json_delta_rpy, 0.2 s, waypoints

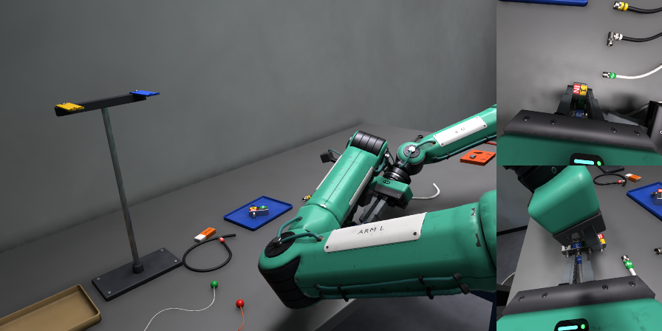R 579 -28 869, 1 83 -56, 100 0 1, 10. L 616 17 874, 31 1 -95, 2 -100 0, 27. Camera 17 700 1351, 78 -53 -33, -58 -81 -9

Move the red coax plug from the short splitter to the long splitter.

{"right": {"position": {"x": -1.3, "y": 9.8, "z": -1.1}, "rotation": {"roll": 0.5, "pitch": 0.0, "yaw": 0.2}, "grip": 0.00}, "left": {"position": {"x": -1.7, "y": -8.1, "z": -2.9}, "rotation": {"roll": -1.6, "pitch": 0.2, "yaw": 0.6}, "grip": 0.00}}
